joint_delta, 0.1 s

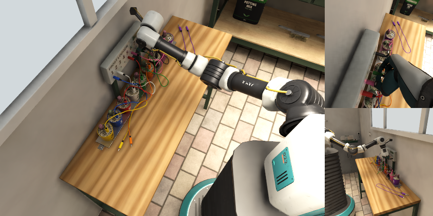R joints 42 40 65 19 -97 109, 521 -599 191, 51 25 -82, -42 -77 -49, 1, tips 17 35 106, 19 55 108, 7 46 63, -10 44 55, -22 42 50. Torso joints 429. Base. Camera 359 205 1064, 4 -50 -86, -100 -7 -1

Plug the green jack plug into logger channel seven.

R505500491501507489499t502513493i503488493m500500500r500500500l500500500 B500500500
